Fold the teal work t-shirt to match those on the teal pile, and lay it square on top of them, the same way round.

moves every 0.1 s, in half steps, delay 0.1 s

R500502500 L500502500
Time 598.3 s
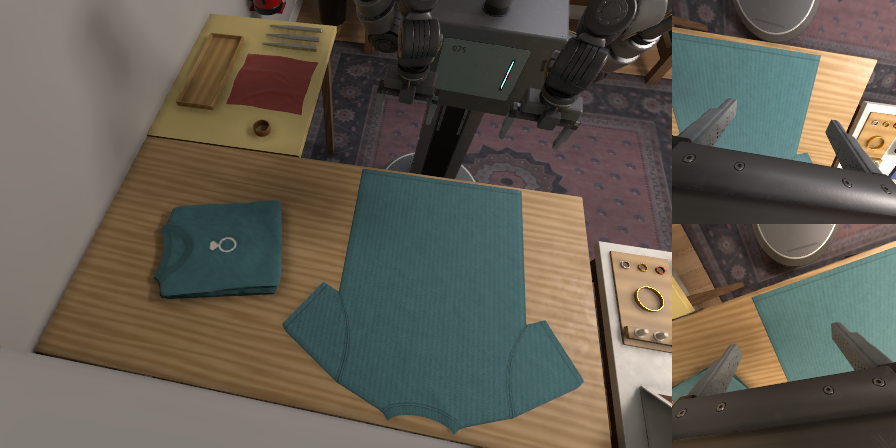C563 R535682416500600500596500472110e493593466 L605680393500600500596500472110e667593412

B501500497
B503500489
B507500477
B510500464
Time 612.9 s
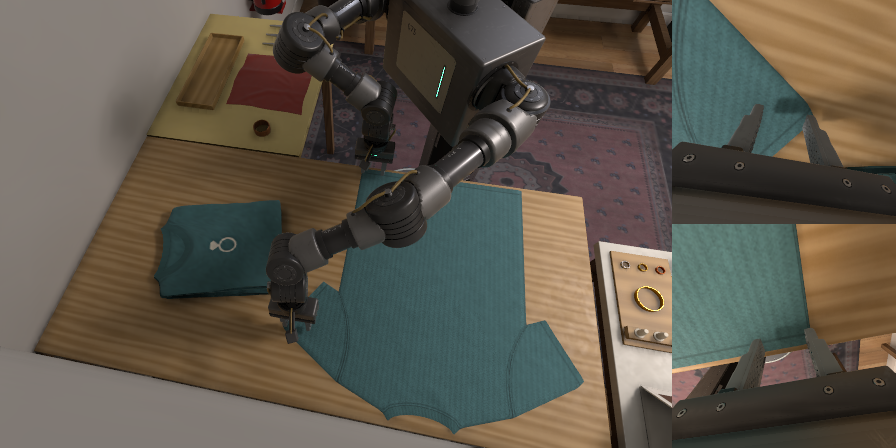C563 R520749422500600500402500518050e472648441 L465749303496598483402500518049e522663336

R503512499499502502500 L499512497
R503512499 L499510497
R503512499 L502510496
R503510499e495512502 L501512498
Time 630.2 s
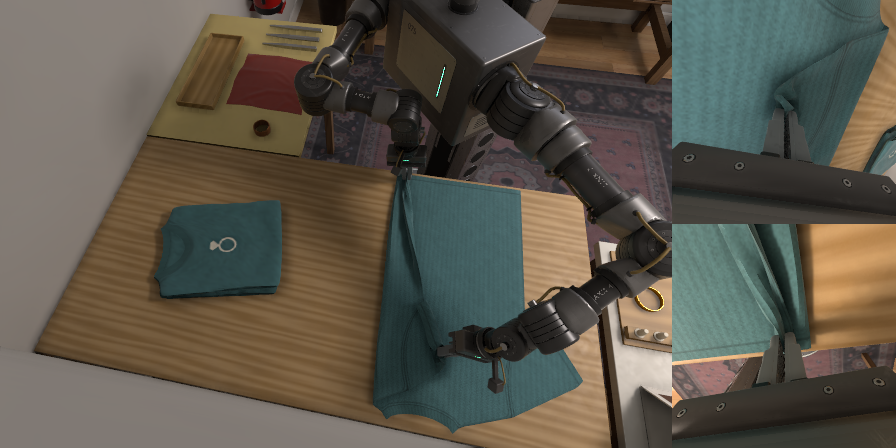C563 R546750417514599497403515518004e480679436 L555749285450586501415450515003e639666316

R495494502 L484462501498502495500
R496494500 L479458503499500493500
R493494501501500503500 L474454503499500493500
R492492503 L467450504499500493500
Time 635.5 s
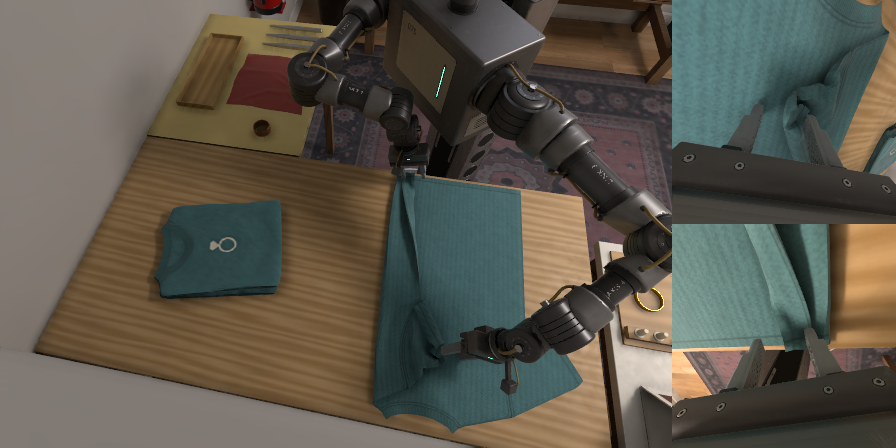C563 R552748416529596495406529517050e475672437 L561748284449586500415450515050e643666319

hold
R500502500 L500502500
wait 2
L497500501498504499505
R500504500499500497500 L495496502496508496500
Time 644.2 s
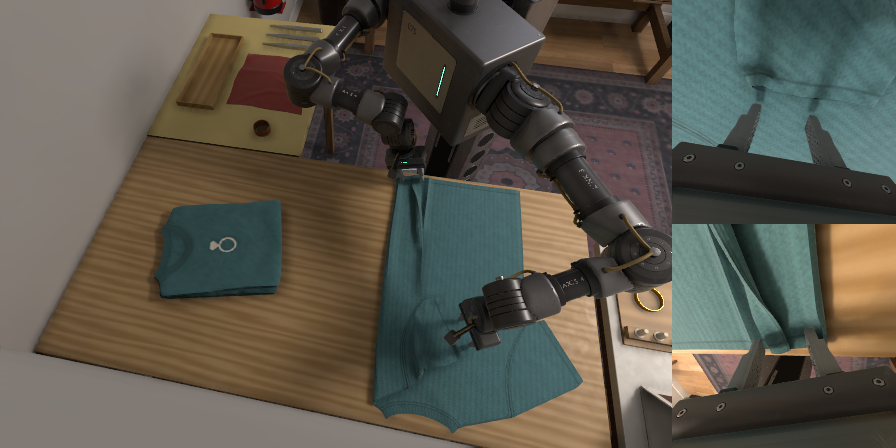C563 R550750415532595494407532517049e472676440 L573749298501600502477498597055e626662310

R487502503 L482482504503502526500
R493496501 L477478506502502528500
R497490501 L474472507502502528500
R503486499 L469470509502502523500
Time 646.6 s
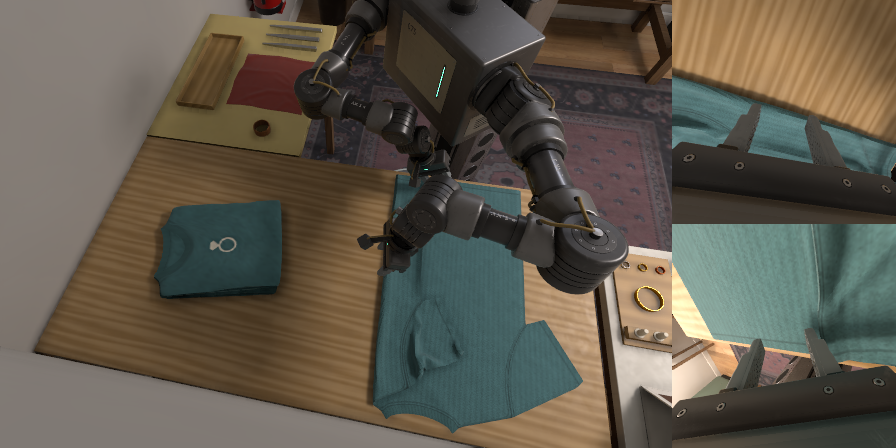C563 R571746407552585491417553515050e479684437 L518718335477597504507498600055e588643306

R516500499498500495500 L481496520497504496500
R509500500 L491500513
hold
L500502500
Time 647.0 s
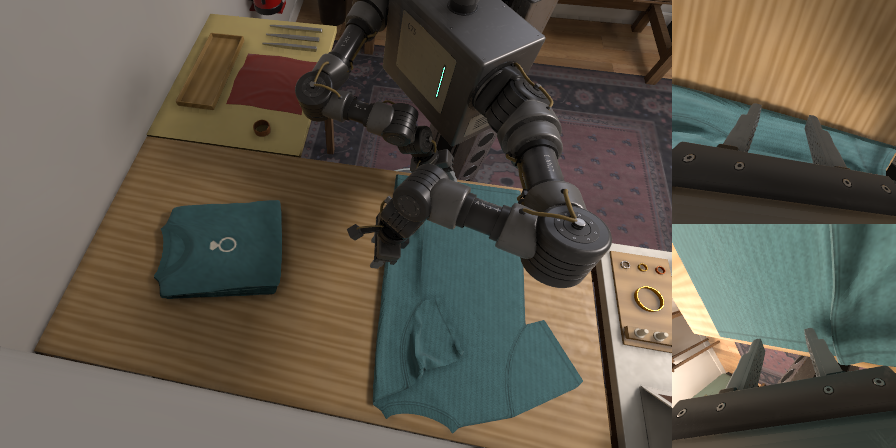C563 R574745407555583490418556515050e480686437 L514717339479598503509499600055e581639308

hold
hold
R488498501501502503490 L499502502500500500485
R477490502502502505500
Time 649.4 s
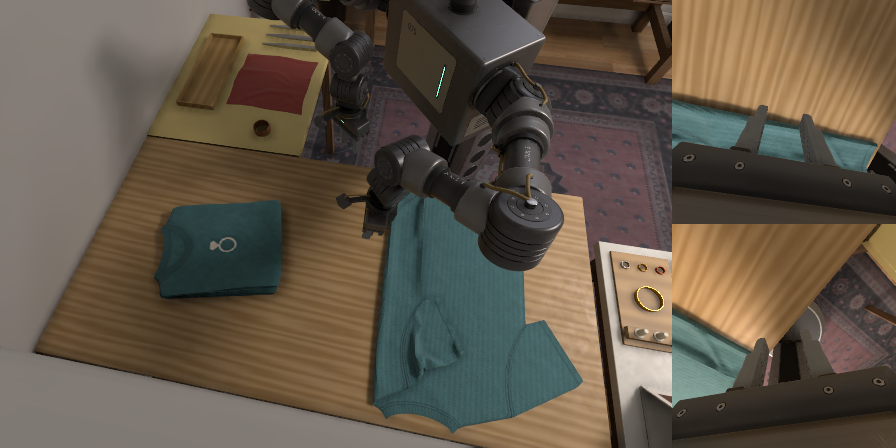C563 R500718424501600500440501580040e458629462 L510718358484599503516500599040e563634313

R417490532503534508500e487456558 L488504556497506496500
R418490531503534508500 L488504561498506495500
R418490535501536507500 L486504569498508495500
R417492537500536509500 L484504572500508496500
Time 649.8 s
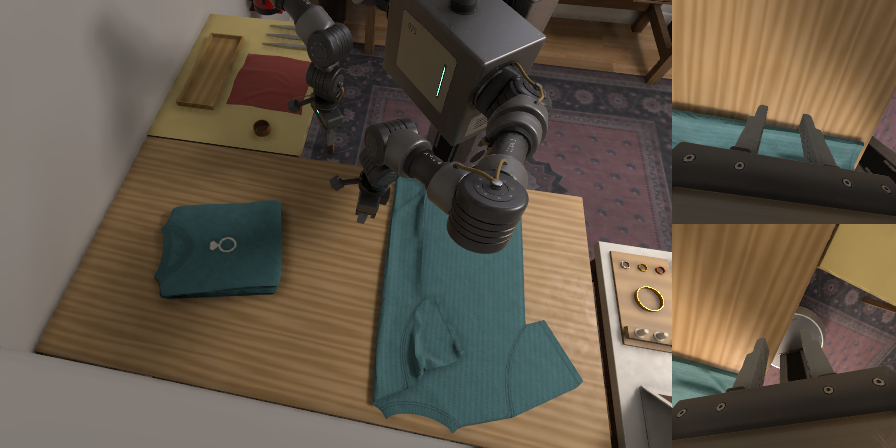C563 R485716429497600501458498591040e454623474 L508718368486599502519501598040e550631319

R419492538500536509500e488480556 L482504576498508495500
R421494537500536509500e498466553 L483504579498508495500
R426494537499536506500e498468553 L483504583498508495500
R425494539499536506500 L481504587500508496500
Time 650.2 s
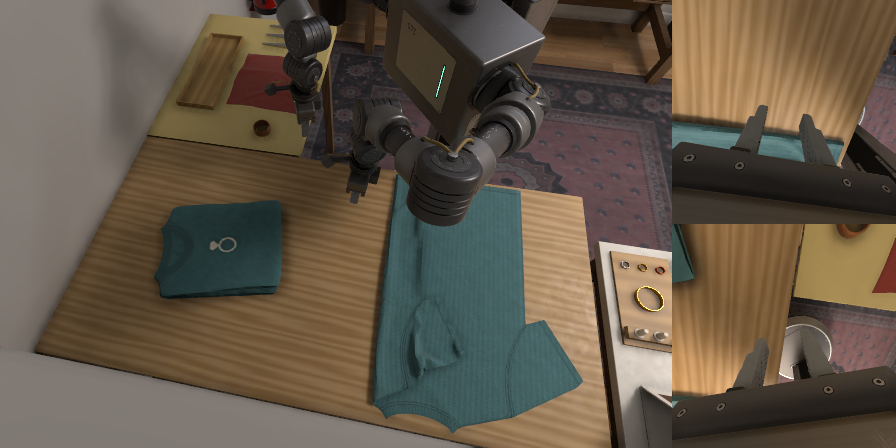C563 R467714438491600503485496599040e450620485 L504718385490600501526501597040e535629330

R427496539499536506500 L479504588498508495500
R429498539499536506500 L479504588499510493500e442484581
R436498535497534505500 L481504582499508493500
R444498532498530504500 L484502577500508496500
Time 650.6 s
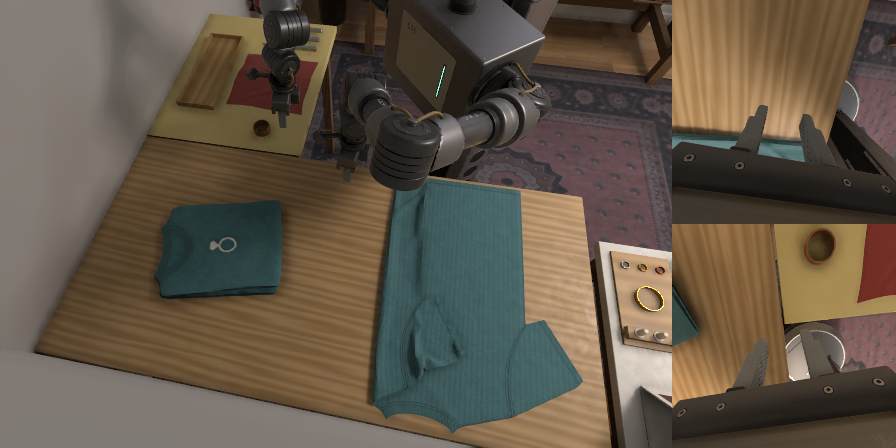C563 R452713445489599504511497599040e448619495 L500719402495600501532501595040e521628346

R449498530498526504500 L487504572500508496500
R455500527498524504500 L486504564499508497500
R462500523498522504500 L488504556499506497500
R468502520499518502500 L489504548499504497500
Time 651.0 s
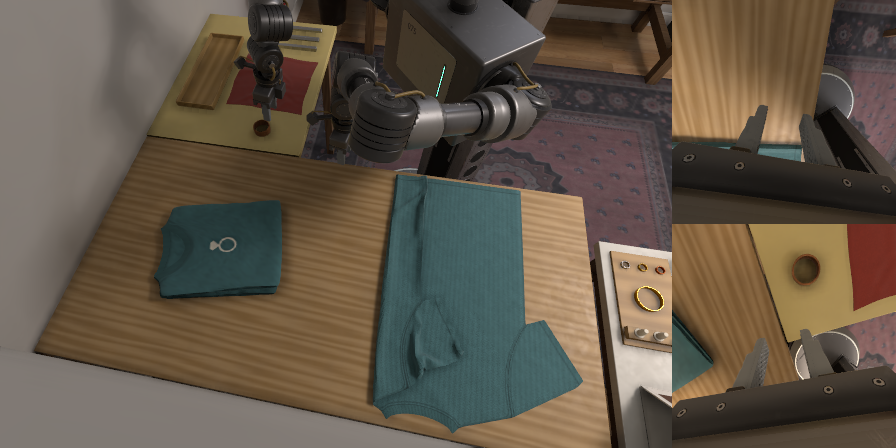C563 R442712451487599505529499596040e446621503 L497719416498600500536501593040e513628360

R474502516499514502500 L491502540501504498500
R480502513499512502500 L494502530501504498500
R488502505 L497502519501502498500
R495502502500504500500
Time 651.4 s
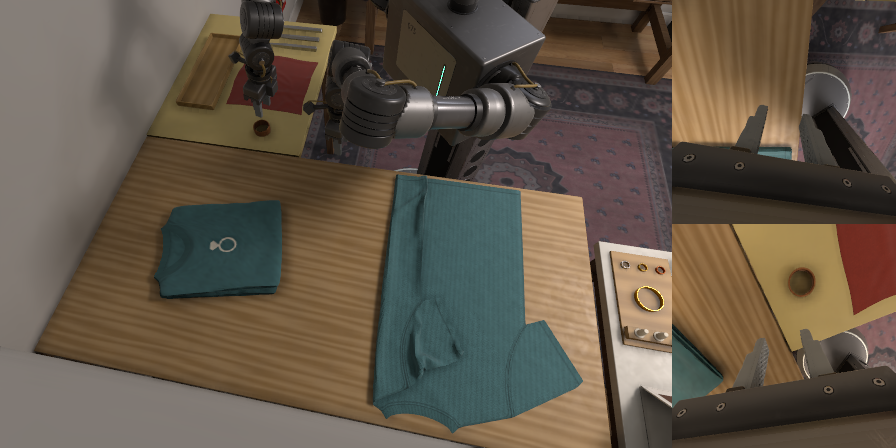C563 R437712454487599506538500592040e445622506 L495719424500600500539500592040e509628368

hold
R501502498500500500500
hold
R502502501
hold
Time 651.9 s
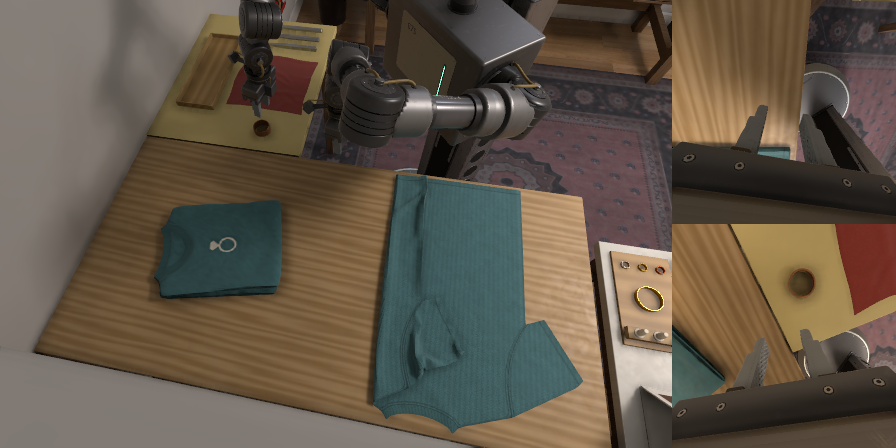C563 R437712454487599506539500592040e445622506 L495719424500600500539500592040e509628369

B500500505
B500500513
B500500524
R500502496 B500500533
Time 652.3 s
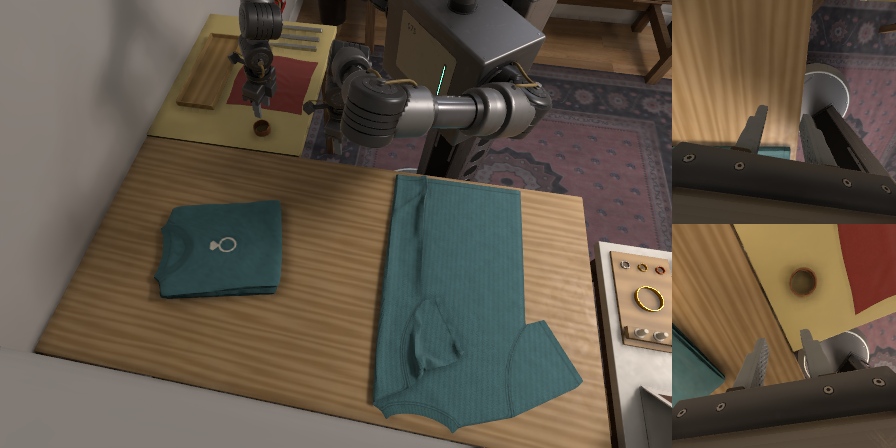C563 R437712452487599505537500593040e444622505 L496719423500600500537500593040e510628368

B500500542
R502502496 B500500550
L501502498 B500500558
B500500564
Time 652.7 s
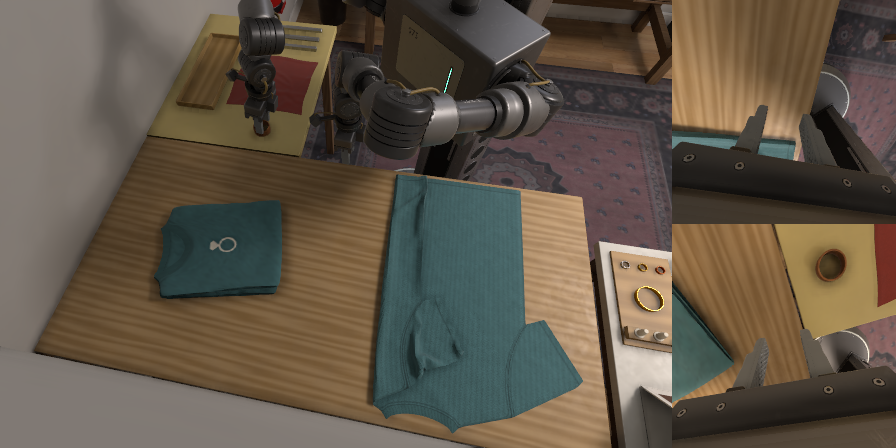C563 R439712436487599504526500596040e441622489 L501719414500600500526500596040e522628361

B500500571
R502500496 B500500575
B500500579
L503502499 B500500581
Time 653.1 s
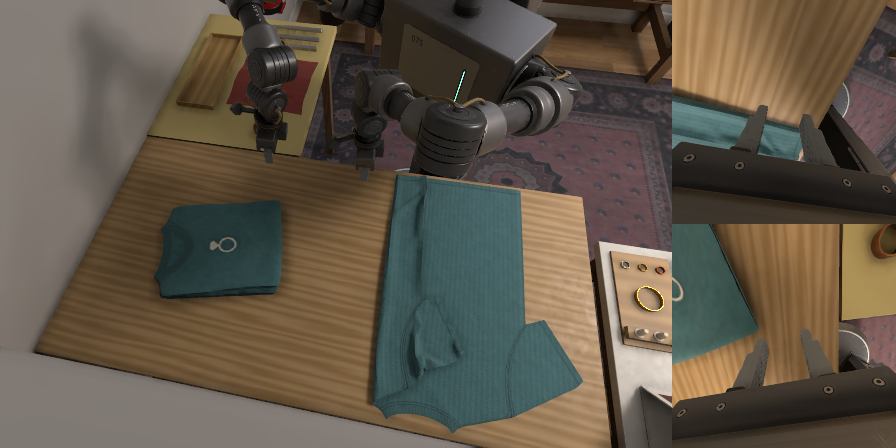C563 R448712408486599501506500600040e439622461 L513719399500600500506500600040e544628352

R502502501 B500500583
B500500584
B500500585
L500502500 B500500582
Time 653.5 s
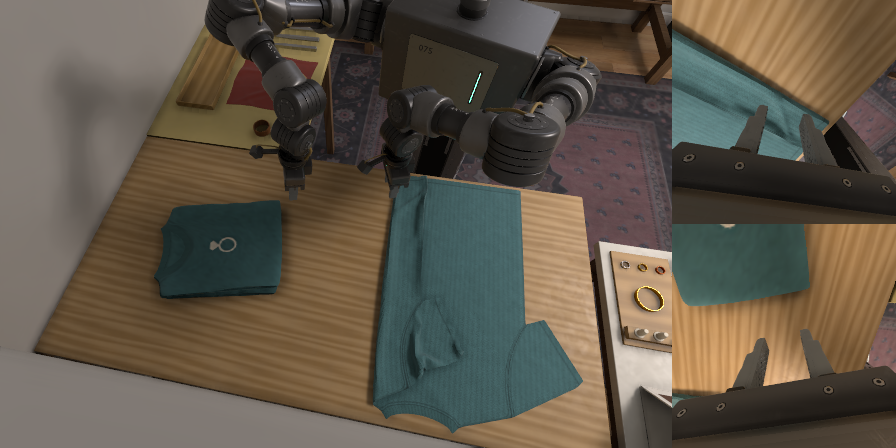C563 R465712379486599498482500598040e444622427 L530719386500600500482500598040e572628347

B500500579
B500500575
B500500571
B500500564
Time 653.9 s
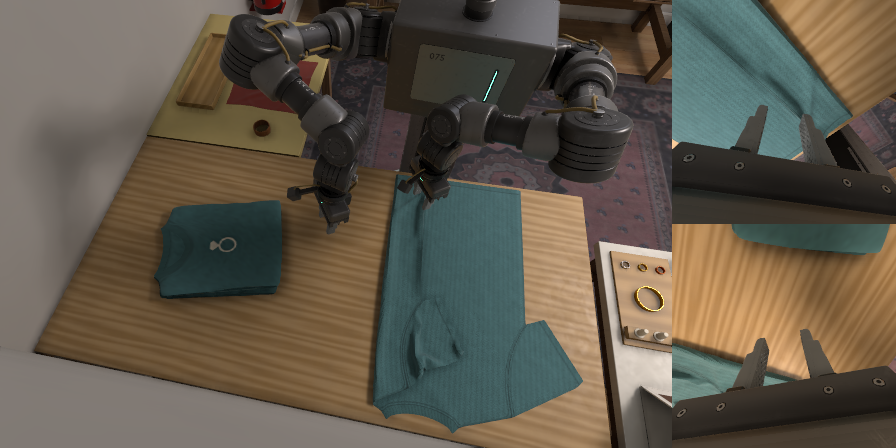C563 R488712355487599495460500592040e456622397 L550719377500600500460500592040e600628349

B500500558
R499502502 B500500549
B500500541
R497502501 L497502501 B500500532
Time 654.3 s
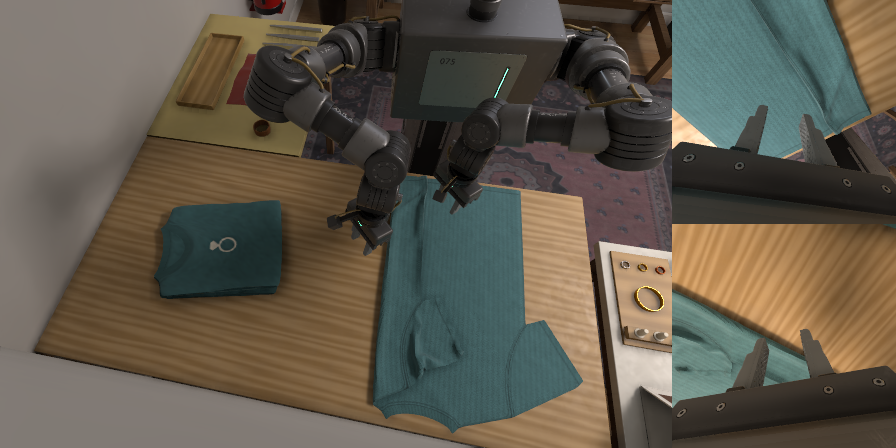C563 R509712342488599492445500583040e469622378 L566719374500600500445500583040e619628355

R497502501 B500500523
R497502501 L497502501 B500500513
R496502503 L497502501 B500500507
B500500509
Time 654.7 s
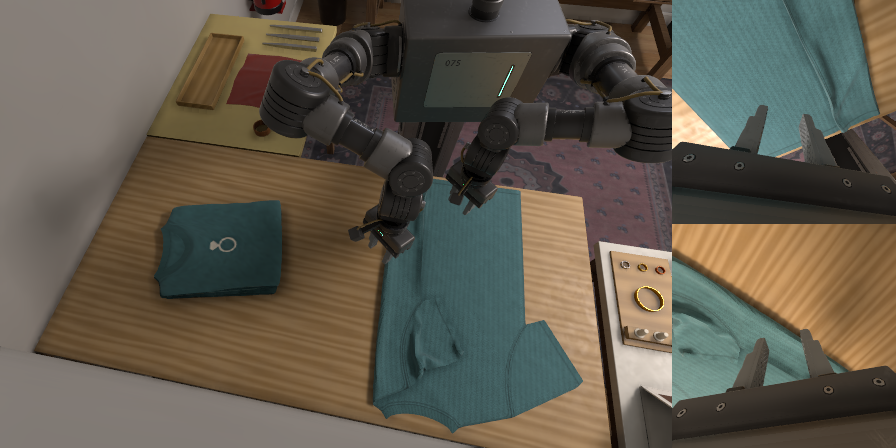C563 R518712337489599492439500579040e476622370 L572719373500600500439500579040e627628358

B501500520
R503502499 B502500534
L505502498 B503500546
R506502496 B504500555
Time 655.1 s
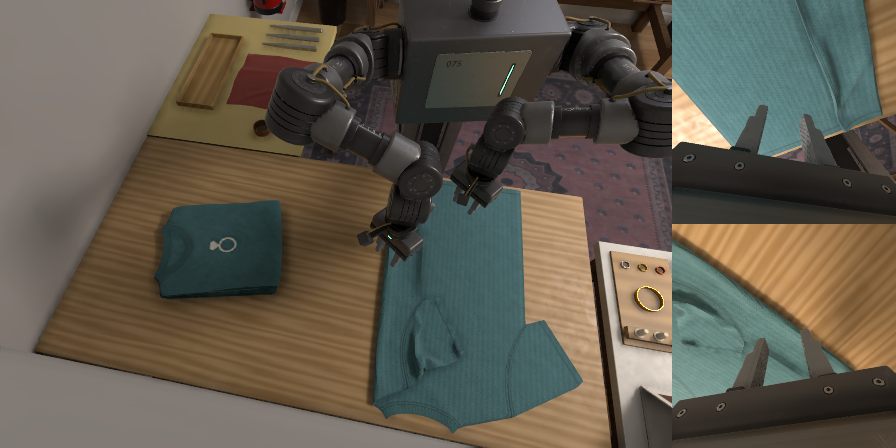C563 R524712334490599491435500576040e481622364 L576719373500600500435500576040e632628361

B505500564
R502502501 L502502501 B505501571
R502502501 B505501576
B505501580
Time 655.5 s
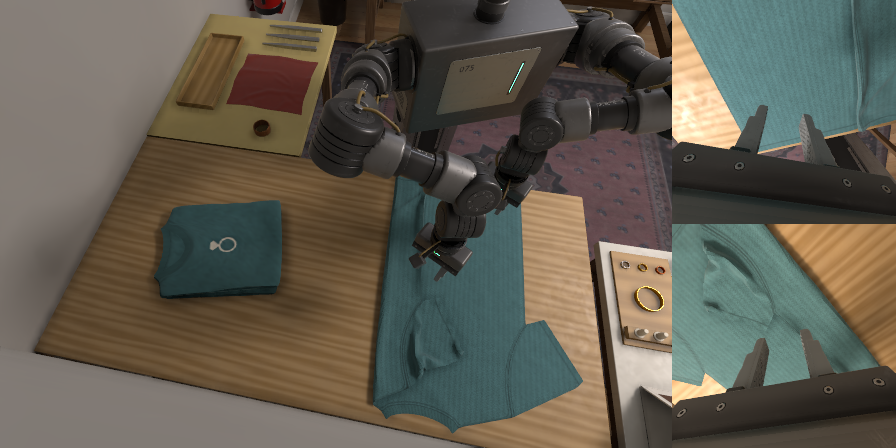C563 R549712324491599489422500563040e501622347 L593719372500600500422500563040e651628370

B505501580
B505501579
L499502502 B505501575
B504501571
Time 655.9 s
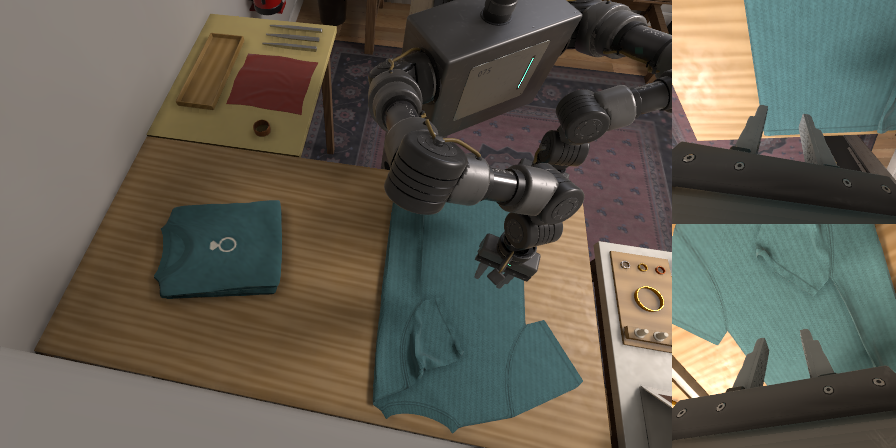C563 R583712319494599487410500543040e531622330 L615719376500600500410500543040e671628388

B504501564
B503501554
B503501544
R496502500 B502501534
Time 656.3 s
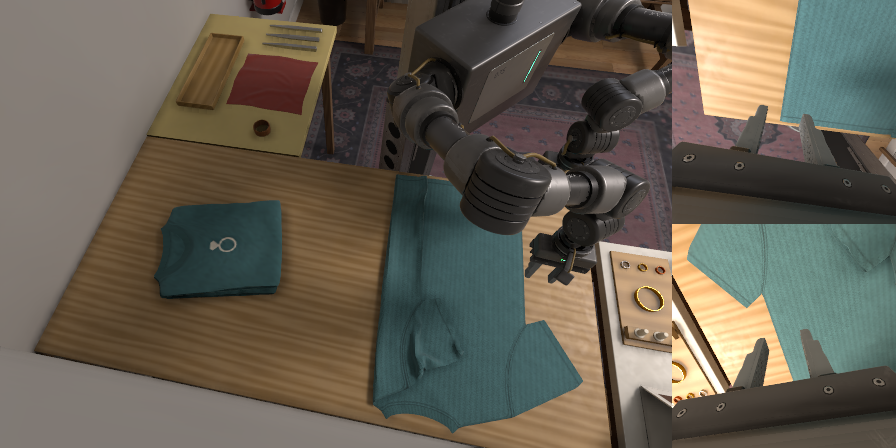C563 R610712322496599486403500525040e557622322 L631719383500600500403500525040e684628405

B502500521
L496502498 B500500509
R496502498
hold
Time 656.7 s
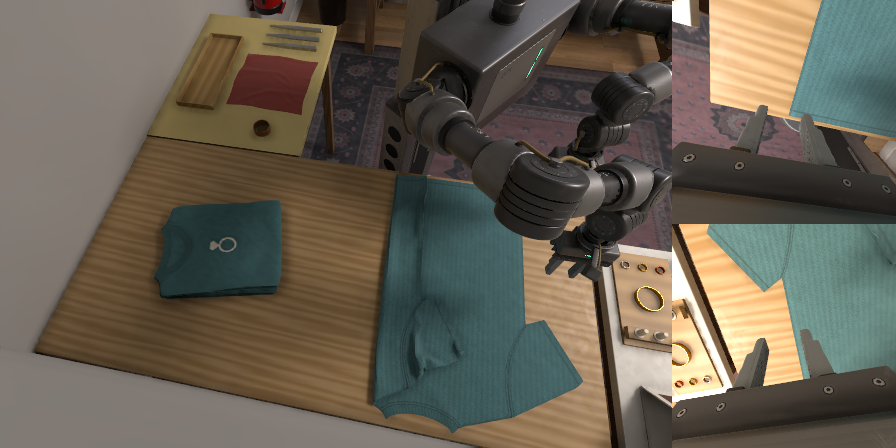C563 R620712324497599486402500518040e567622320 L637719387500600500402500518040e688628412

hold
hold
hold
R504504487e504490506 L498508504
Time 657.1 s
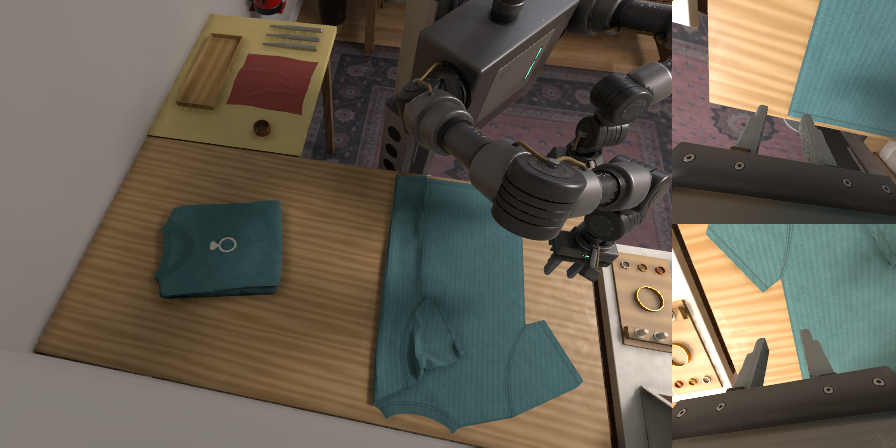C563 R619712323497599486402500518040e566622320 L636719387500600500402500518040e687628412

R511506470e505488507 L494514508
R518512451498500499500e512500504 L490524511
R524518438497500501500 L489530513
R529526425497502501500 L487536516
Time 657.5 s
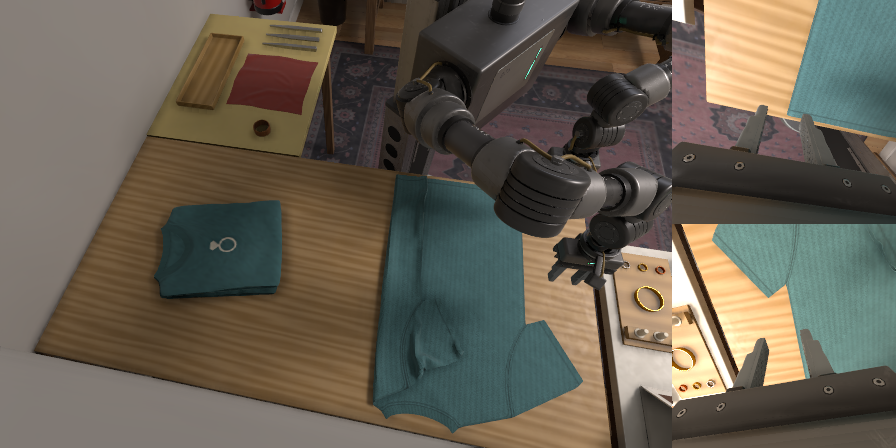C563 R621713318497599486402500518040e568622321 L635721388500600500402500518040e687630411

R529532416 L486540520
R526538417496500500500 L484542519
R523540418 L483544521
R519544422 L483544521500502500500
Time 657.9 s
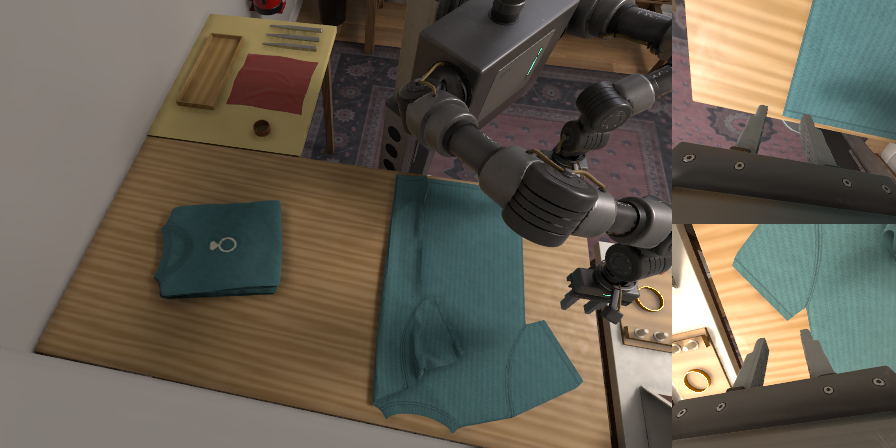C563 R627719302496599485402499519040e573628320 L632729391500600500402500518040e685635408

R515548425 L483544521
R510552431 L484542519
R506556434498502499500e523560494 L483542521
R504562437e522564495 L485544521
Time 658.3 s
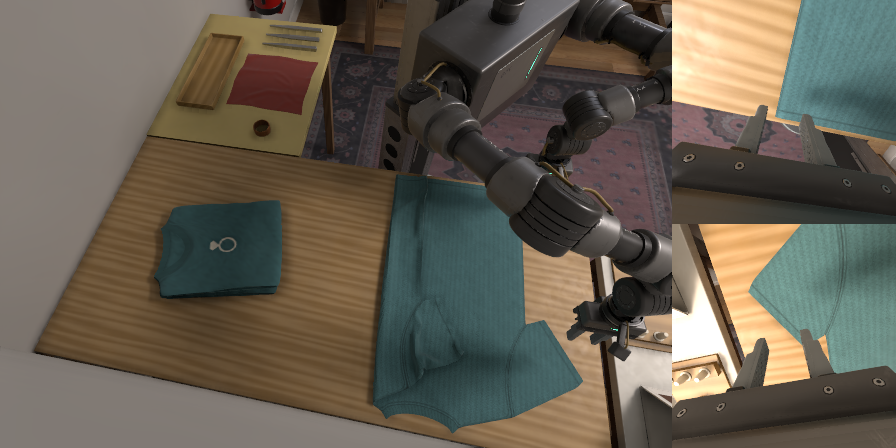C563 R630728287496599484402499519040e579637319 L629737395500600500402500519040e683642405

R503570441e523570498 L485544521
R501570449e526570502 L487538518
R499566457 L487534516
R498552468 L489526513
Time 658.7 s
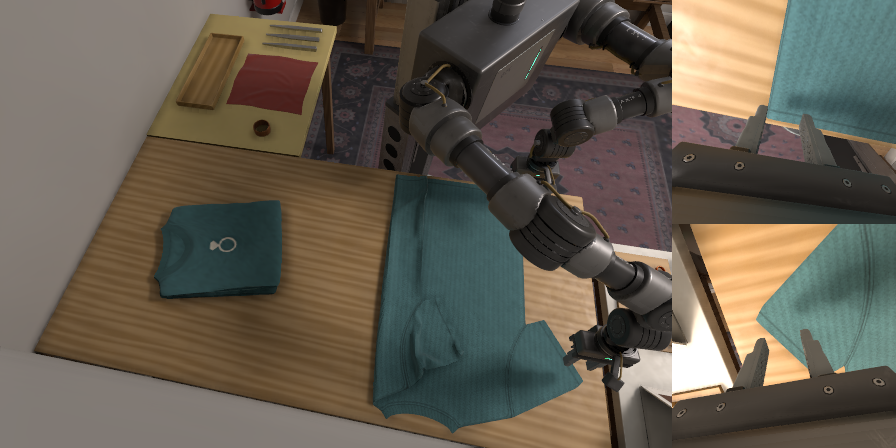C563 R631740276497599484402500520040e585652319 L626745399500600500402500519040e680650402

R497540479 L493520510
R499522488e506520501 L496510504
Re501508498
hold
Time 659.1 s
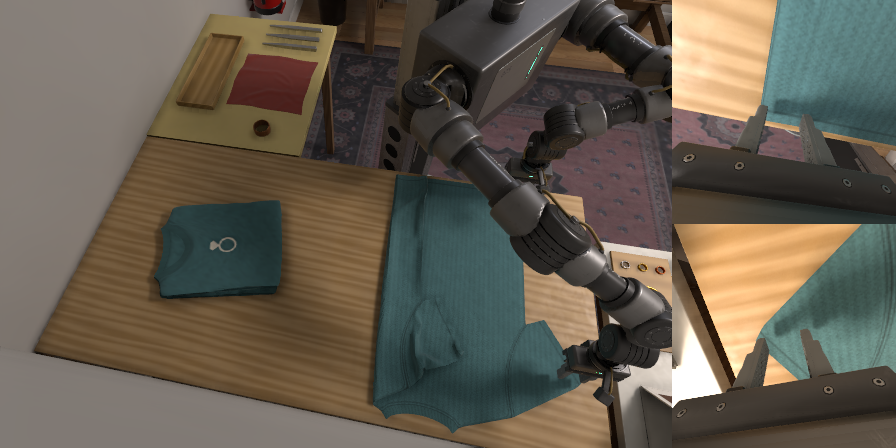C563 R630748271497599483402500520040e589661321 L624749401500600500402500519040e678653401

hold
hold
hold
R498506499 L499508502
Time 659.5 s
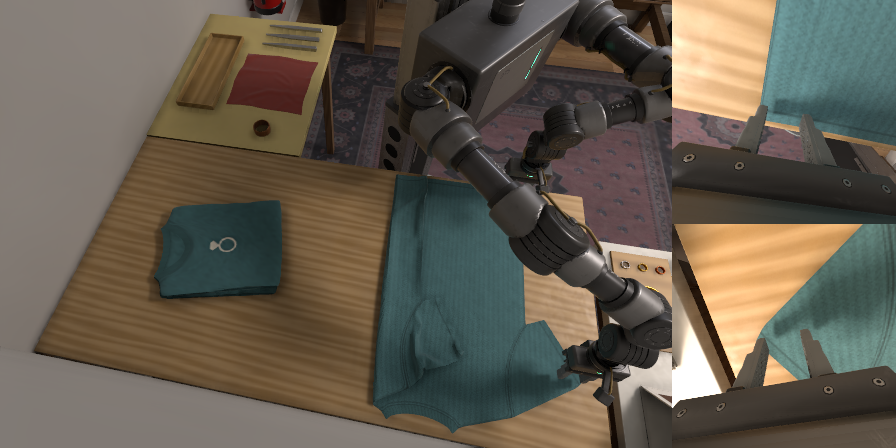C563 R631748271497599483402500520040e589661321 L624749401500600500402500519040e678653401

R498512499 L499512502
R498516499 L497516501
R500514500 L497514501
R500514500499498502500 L499514502
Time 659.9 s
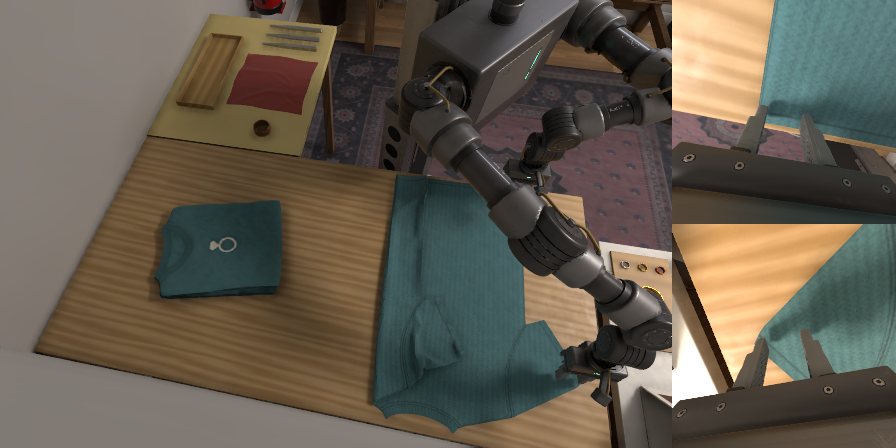C563 R630750270497599483402500520040e589663321 L624751401500600500402500519040e678655401

R499514502 L499514502501500498500
R501514503 L500516500
R500512500 L500514500
R500510500
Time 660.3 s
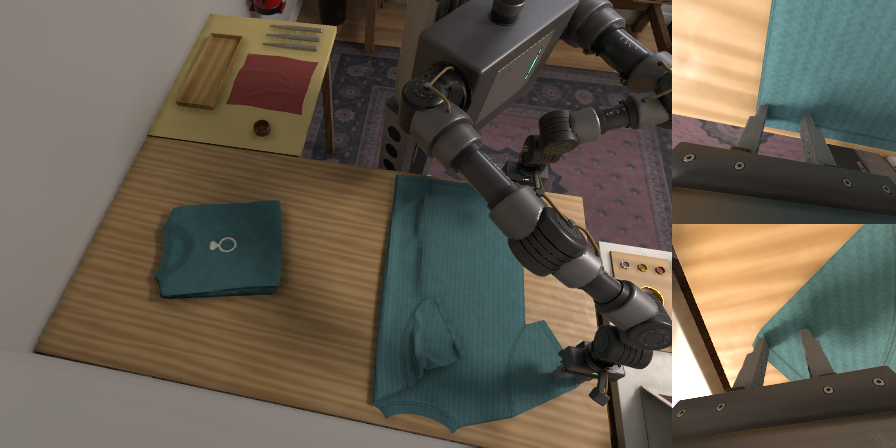C563 R630753271496598483402499519040e589664321 L624753401501600500402500519040e677657400

L500504500
R500502500
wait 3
R501504498 L500504500
R501506498 L500506500
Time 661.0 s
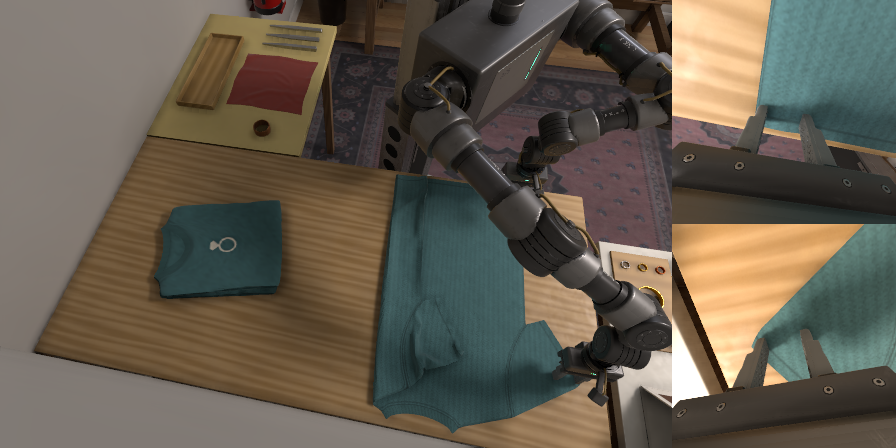C563 R630753271496598483402499519040e589665321 L624754401500600500402500519040e677658400

R500508500 L500508500
R500510500
hold
R498510499500500500493 L500506500500500500493
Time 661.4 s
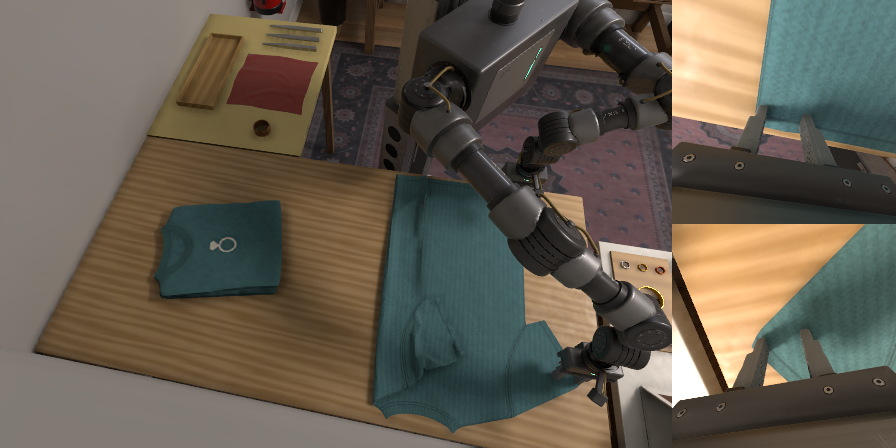C563 R630754270496598483402500519040e590665321 L624754401500600500402500519040e677658400

L498508499
R496510500500500500490 L496508500500500500490
R493510501 L495506502
R491510500500500500496 L495508502500500500492
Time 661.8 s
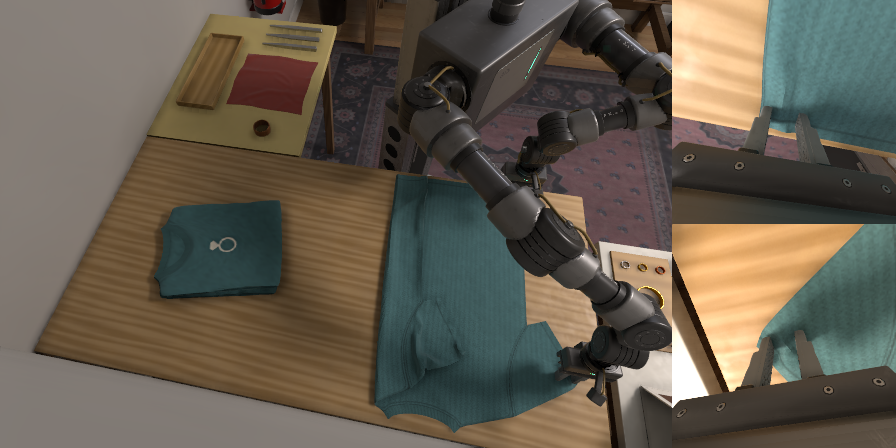C563 R630754270497598482402500519027e589665321 L623754402500600500402500519030e677658400

R491510500 L493508501
R493510501502500501494 L493506501500500500494
R491510500 L493508501
R493510501500500500494 L493508501500500500495
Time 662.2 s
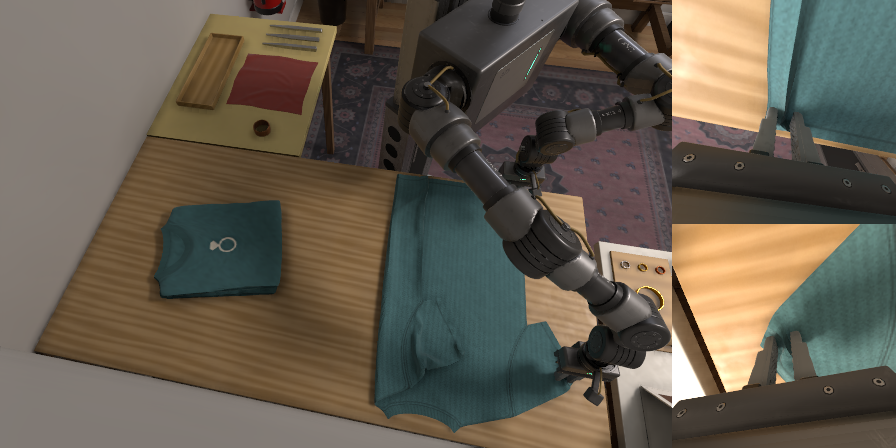C563 R629754271497598483402500519017e587664319 L622754402500600500402500519017e675658399

R490510502 L493506501
R493510501500500500494 L493506501502500501493
R490510502502500501494 L490508502502500501494
R490510502 L490508502
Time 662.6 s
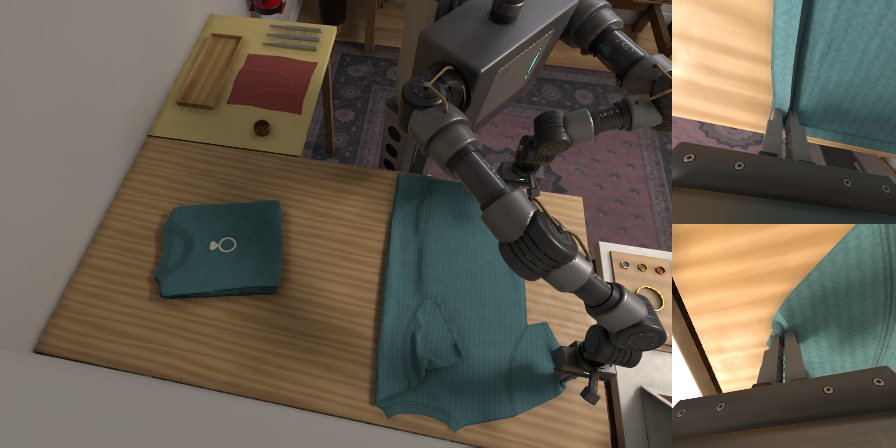C563 R627754271497598482402501519004e584664318 L621754402500600500402500519006e674658399

hold
L495506502
hold
hold
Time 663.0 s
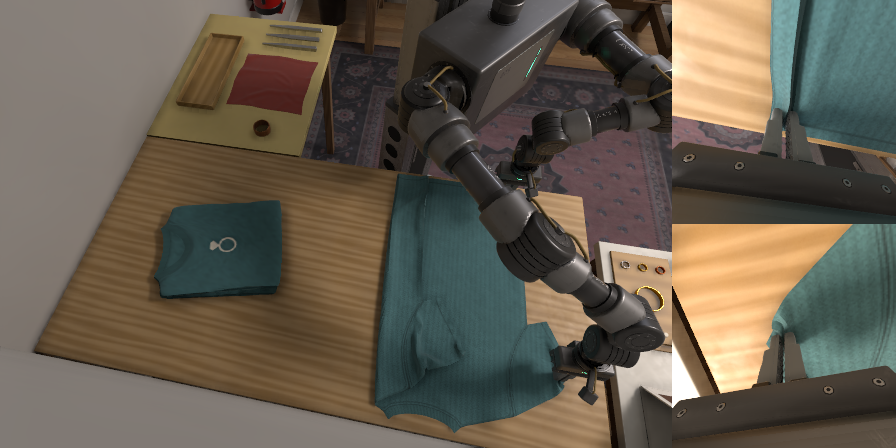C563 R626754271497598483402501519004e583663318 L620754402500600500402500519006e673658398

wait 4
R496502498 L497504501
R496494500500500500500 L497502501
R496484500499500497500 L498498499
R497476501498500495500 L497494501
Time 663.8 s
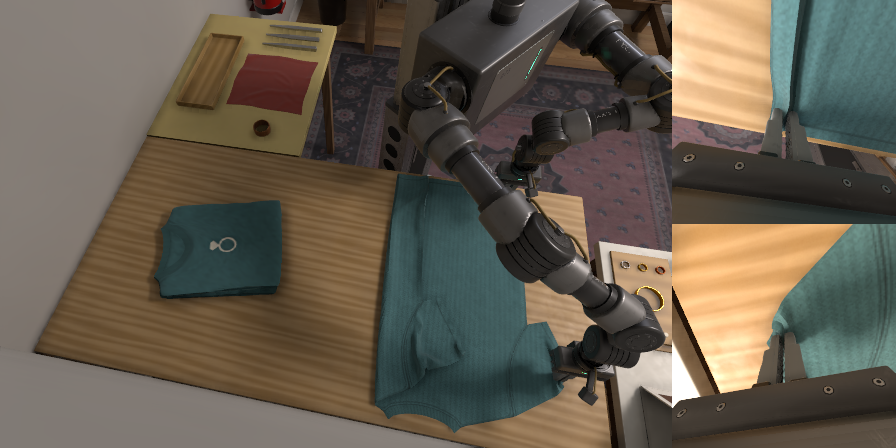C563 R626753271497598483402501519004e582663317 L619754402500600500402500519006e673658398

R495468502499500493500 L497490501
R492462503501500494500 L497488501499502502500
R486458502502500492500 L497486501
R481454502500500491500 L496486500501500503500
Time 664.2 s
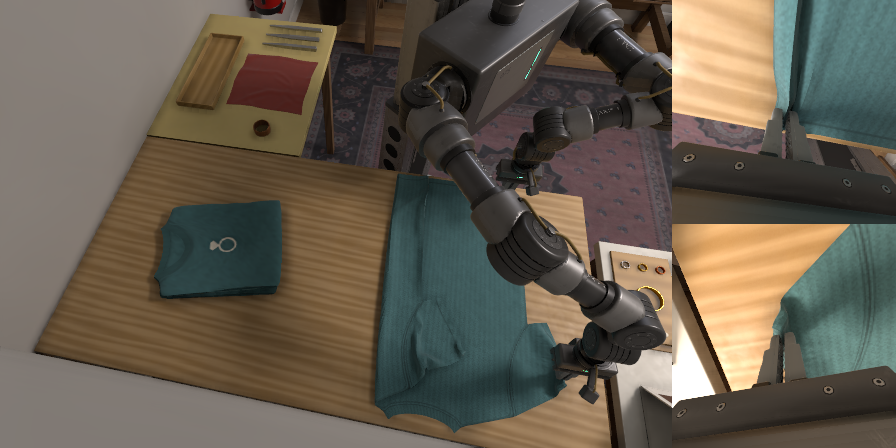C563 R624746271502598482402505519004e576657315 L619751402500600500402500520006e673656399

R471452504500500491500 L493484501
R463450506501500489500 L490484502501500503500
R455450509499500488500 L489484504
R450452511499500488500 L487484503501500503500
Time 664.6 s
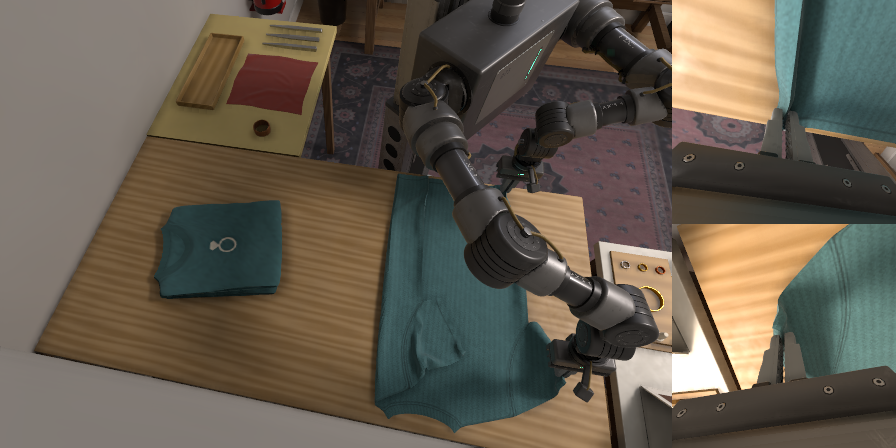C563 R620737272508598483402511519004e563650311 L618748402498600500402498520006e673654399

R443456512501500489500 L486486502
R438460512502500487500 L486488502501500503500
R434466512500500487500e394478503 L485488504501500503500
R431472513501500485500e388484509 L483490503
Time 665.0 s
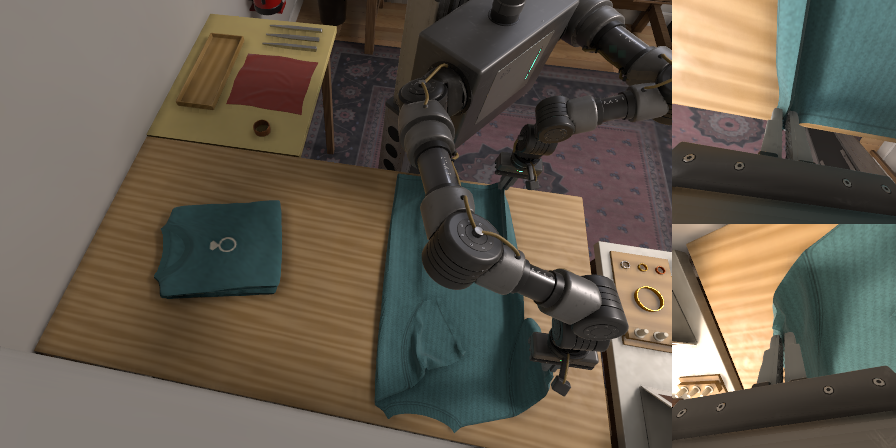C563 R607727274517597482404520519004e543645309 L615744403496600501402496520006e672652399

R428480515501498485500 L482492504501500503500
R425486516501498485500 L482496504
R423492515499498484500 L483498503500500504500
R424496514499500484500 L483500503
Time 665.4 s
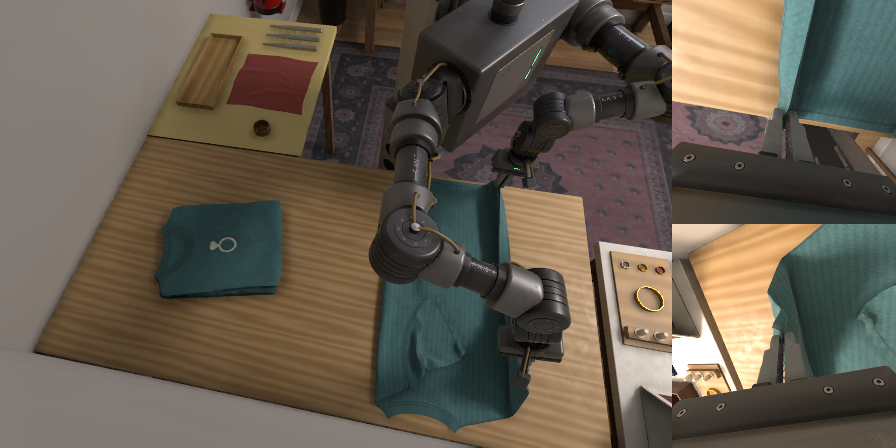C563 R592722277527595482406530518004e521645312 L611742404495600501402495520006e671650398

R423504515501500485500 L483502503501498503500
R423508515501498485500 L480504504501500503500
R426516514499498484500 L480506504501500503500
R428522514499498484500 L482508504501500503500
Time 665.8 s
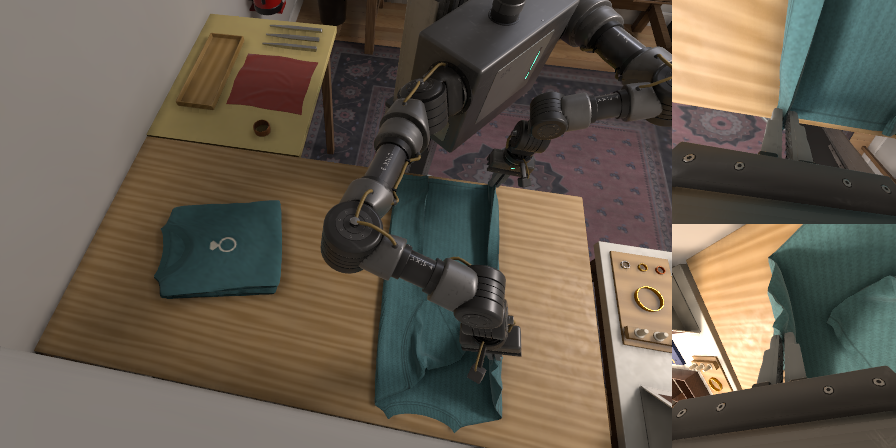C563 R577722280538591482410541517004e499651318 L608742404493600502402492520006e669651397

R430530514499500484500 L485510504501500503500
R434534512498500486500 L487512504
R440538513498500486500 L487514503499500502500
R446542509498500486500 L487516503
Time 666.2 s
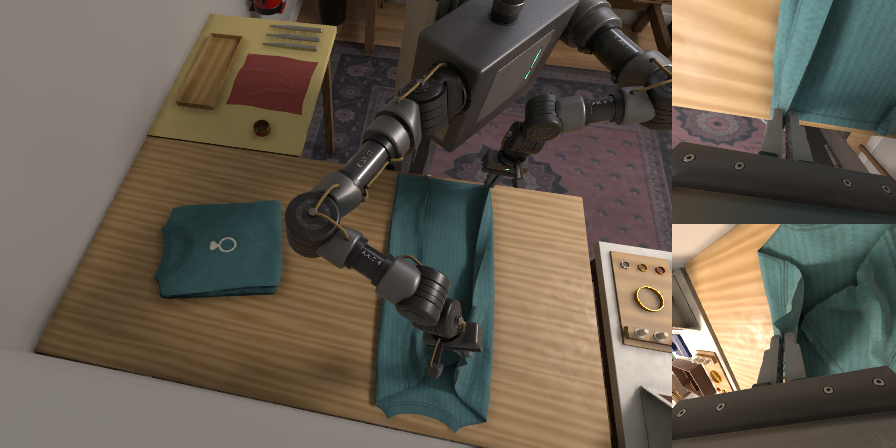C563 R563728282547586481415550516004e482659329 L604744405491600502402491520006e667653397

R451548509497500487500 L490516502
R459548506497500487500 L490516502
R468548506497500487500 L493516501501500503500
R475546505497500487500 L495518502
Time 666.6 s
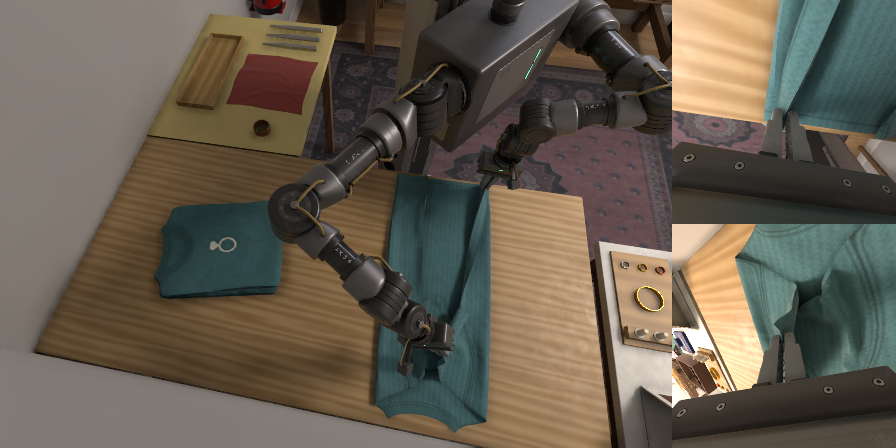C563 R554737284555581480420558515004e472664337 L602747405491600502402491519006e664656396

R482544504498500490500 L497516501
R487538503497500492500 L497514501
R493534501499500493500 L497512501
R496530500499500493500 L497512501
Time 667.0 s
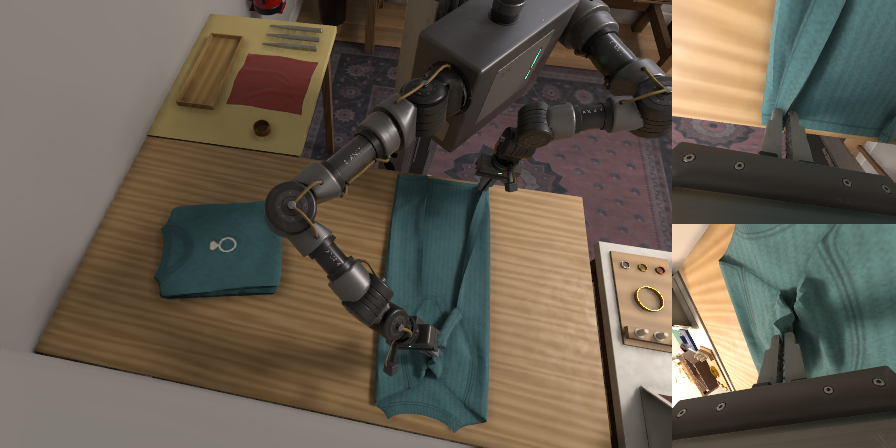C563 R550745284560577479424563514004e469666341 L601749405490599502402490520006e664658396

R498526499498500495500 L500510500
R497520501497500496500 L500508500
R499512502 L500506500
R500506500
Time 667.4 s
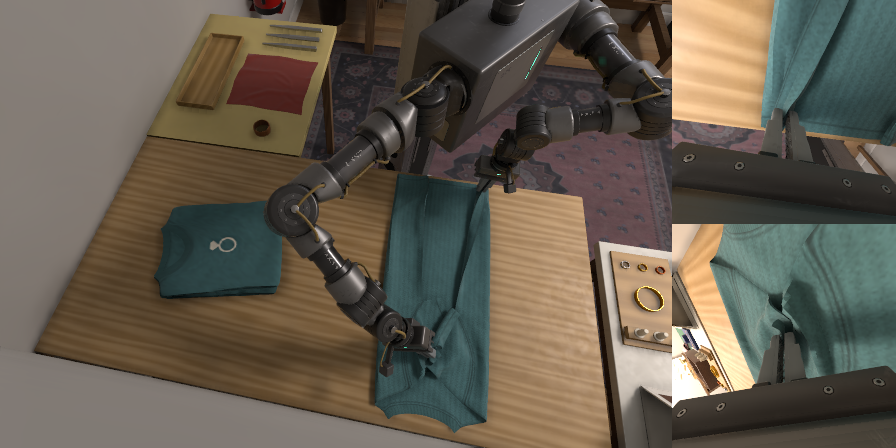C563 R549749284563575478426566514004e470666340 L601751405490599502402490519006e664660395

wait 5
R502502501
hold
hold
hold
R495498502501500498500 L500500500
